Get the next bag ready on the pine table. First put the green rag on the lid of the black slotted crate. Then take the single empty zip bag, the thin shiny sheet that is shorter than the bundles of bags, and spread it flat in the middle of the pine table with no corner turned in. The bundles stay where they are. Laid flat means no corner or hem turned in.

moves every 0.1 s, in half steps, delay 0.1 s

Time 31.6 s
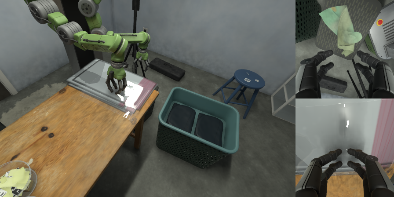C547 R467648397493599488588500452014t518485646i518515647m482514646r482485647e405596444 L502685505500600500403500523059t519538646i518463647m482462646r482538646e425622505

R470500450
R476498458t500499501
R482500471
R490500486
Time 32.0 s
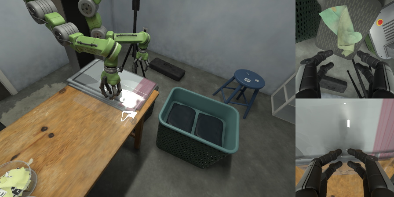C547 R462648387493599488588500452014t518485647i518515647m482514646r482485647e403595438 L502685505500600500403500523059t519538646i518463647m482462646r482538646e425622505

Ri500502500
Rt500498500
hold
Ri500501500
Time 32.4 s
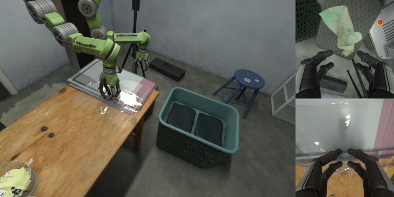C547 R461648386493599488588500452014t518485647i518515646m482514646r482485647e403595438 L502685505500600500403500523059t519538646i518463647m482462646r482538646e425622505

hold
hold
R495486496t500495501i500504501m500504501r500496500
R490474491t500488500i500511500m500509500r500491500
R482472484497500501500t500484500i500515500m500514500r500486500
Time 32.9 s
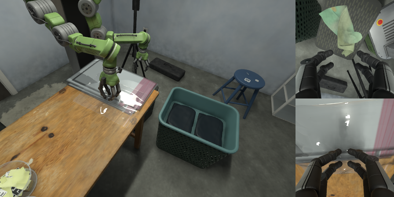C547 R461647386493599488588500452016t518484647i518516646m482515646r482485647e403595437 L502685505500600500403500523059t519538646i518463647m482462646r482538646e425622505

R473478474495500503500t500484500i500517500m500517500r500483500
R460488466492500504500t500485500i500517500m500519500r500481500
R454496460492500504500t500485500i500517500m500519500r500481500
R457508463492500506500t500484500i500518500m500519500r500481500
